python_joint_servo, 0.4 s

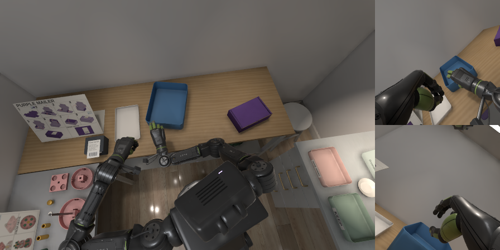R joints 45 -2 -83 79 -55 -90 91, 562 68 172, 86 -18 -47, 46 -9 88, 28, tips 15 25 124, 24 68 126, 6 68 126, -10 40 66, -21 39 59. L joints 57 70 -43 130 71 -57 24, 446 192 299, 25 -18 -95, -78 55 -31, 0, tips 15 -41 124, 24 -50 125, 6 -50 125, -10 -41 60, -21 -41 55. Torso joints 459. Base. Camera 74 65 1130, 38 -17 -91, -47 -88 -3
right.servo_j([0.787, -0.032, -1.442, 1.374, -0.955, -1.568, 1.593])
right.gripper.move(0.028)
right.move_thumb(0.015, 0.025, 0.124)
right.move_index(0.024, 0.068, 0.126)
right.move_middle(0.006, 0.068, 0.126)
right.move_ring(-0.010, 0.040, 0.066)
right.move_little(-0.021, 0.039, 0.059)
left.servo_j([0.986, 1.219, -0.756, 2.274, 1.237, -0.991, 0.412])
left.gripper.move(0.000)
left.move_thumb(0.015, -0.041, 0.124)
left.move_index(0.024, -0.050, 0.125)
left.move_middle(0.006, -0.050, 0.125)
left.move_ring(-0.010, -0.041, 0.060)
left.move_little(-0.021, -0.041, 0.055)
torso.move(0.459)
base.move(0.000, 0.000, 0.000)

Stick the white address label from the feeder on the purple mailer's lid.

right.servo_j([0.785, -0.019, -1.441, 1.390, -0.955, -1.569, 1.594])
left.servo_j([0.996, 1.203, -0.759, 2.280, 1.223, -1.010, 0.427])
left.move_thumb(0.015, -0.044, 0.123)
left.move_index(0.023, -0.048, 0.124)
left.move_middle(0.006, -0.048, 0.124)
left.move_ring(-0.010, -0.042, 0.060)
left.move_little(-0.021, -0.040, 0.055)
base.move(0.009, 0.069, 0.079)
